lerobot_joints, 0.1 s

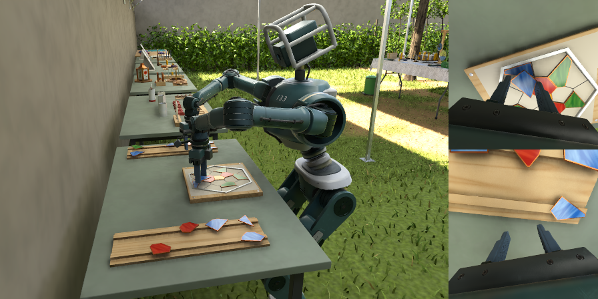R joints 112 68 -124 112 -87 74 113, 407 -333 849, 1 0 -100, -95 -32 -1, 57. L joints 102 17 -112 99 -80 71 48, 422 28 849, 0 0 -100, -50 -86 0, 50. Torso joints 321. Base. Camera 591 1256 1400, -20 -92 -34, -98 21 -1
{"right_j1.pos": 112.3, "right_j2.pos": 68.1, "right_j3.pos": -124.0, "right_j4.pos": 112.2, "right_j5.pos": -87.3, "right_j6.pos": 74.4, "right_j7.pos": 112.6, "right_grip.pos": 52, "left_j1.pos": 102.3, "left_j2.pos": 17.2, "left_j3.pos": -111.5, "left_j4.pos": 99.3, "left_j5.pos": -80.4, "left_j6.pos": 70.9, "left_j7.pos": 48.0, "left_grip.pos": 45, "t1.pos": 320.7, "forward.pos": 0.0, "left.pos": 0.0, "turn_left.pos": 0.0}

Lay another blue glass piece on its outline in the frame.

{"right_j1.pos": 113.0, "right_j2.pos": 73.6, "right_j3.pos": -124.3, "right_j4.pos": 106.7, "right_j5.pos": -87.6, "right_j6.pos": 76.7, "right_j7.pos": 121.7, "right_grip.pos": 52, "left_j1.pos": 102.6, "left_j2.pos": 8.7, "left_j3.pos": -110.5, "left_j4.pos": 98.7, "left_j5.pos": -79.5, "left_j6.pos": 69.9, "left_j7.pos": 55.5, "left_grip.pos": 36, "t1.pos": 320.5, "forward.pos": 0.0, "left.pos": 0.1, "turn_left.pos": 0.0}
